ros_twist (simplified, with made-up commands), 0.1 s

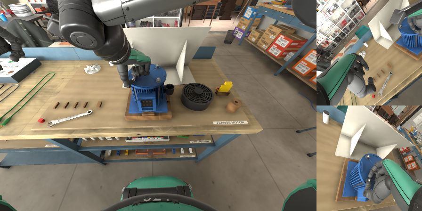R 436 68 177, 0 1 -100, 91 -40 0, 7, tips 17 30 106, 19 60 108, 6 44 63, -10 41 57, -22 41 52. L 375 328 275, 0 0 -100, -98 18 0, 11, tips 17 -28 107, 18 -66 108, 6 -43 74, -10 -40 66, -22 -39 59. Base. Head -2 43. Camera 145 -1 409, 62 -3 -78, -3 -100 1

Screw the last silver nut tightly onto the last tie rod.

right_twist: {linear: {x: 0.013, y: -0.005, z: 0.002}, angular: {x: -0.01, y: -0.01, z: 1.88}}
right_gripper: {position: 0.016}
right_thumb: {thumb_x: 0.001, thumb_y: 0.016, thumb_z: -0.015}
right_index: {index_x: 0.000, index_y: -0.011, index_z: -0.005}
right_middle: {middle_x: 0.000, middle_y: 0.000, middle_z: 0.020}
right_ring: {ring_x: 0.000, ring_y: -0.010, ring_z: 0.000}
right_little: {little_x: 0.000, little_y: -0.030, little_z: 0.020}
left_twist: {linear: {x: 0.000, y: 0.000, z: 0.000}, angular: {x: 0.00, y: 0.00, z: 0.00}}
left_gripper: {position: 0.011}
left_thumb: {thumb_x: 0.000, thumb_y: 0.000, thumb_z: 0.000}
left_index: {index_x: 0.000, index_y: 0.000, index_z: 0.000}
left_middle: {middle_x: 0.000, middle_y: 0.000, middle_z: 0.000}
left_ring: {ring_x: 0.000, ring_y: 0.000, ring_z: 0.000}
left_little: {little_x: 0.000, little_y: 0.000, little_z: 0.000}
cmd_vel: {linear: {x: 0.000, y: 0.000}, angular: {z: 0.00}}
head: {pan: 0.00, tilt: 0.00}
